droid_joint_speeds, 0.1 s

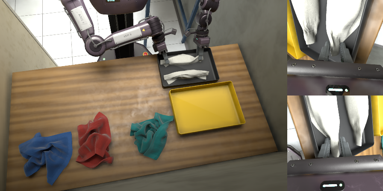R joints 54 -13 -96 93 -72 -74 89, 314 224 31, 57 32 -75, 81 -11 57, 24. L joints 16 116 -82 133 13 -18 -1, 314 415 30, 59 0 -81, -81 1 -59, 24. Torso joints 704. Base. Camera 838 -23 1012, -32 8 -94, 15 99 3

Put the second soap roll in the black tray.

[0.39, -0.18, -0.26, -0.03, -0.18, 0.35, 0.59, 0.78, 0.01, 0.00, 0.00, 0.01, -0.01, 0.00, 0.00, 0.78, -0.002, 0.000, 0.000, 0.00]
